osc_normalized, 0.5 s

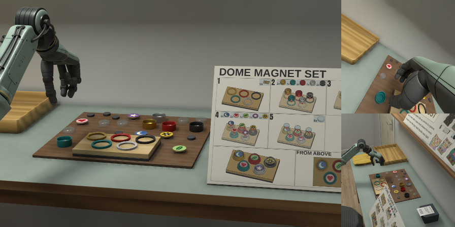R 506 -21 163, 0 1 -100, 100 -9 0, 51, tips 20 21 149, 31 91 150, 8 91 150, -13 48 80. Base. Camera -882 -771 622, 90 28 -32, 28 -96 -3

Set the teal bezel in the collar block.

[0.001, 0.000, -0.277, 0.000, 0.000, 0.000, 0.11, 0.000, 0.000, 0.000, 0.000, 0.000, 0.000, 0.000, 0.000, 0.000, 0.000, 0.000, 0.000, 0.000, 0.000, 0.000]
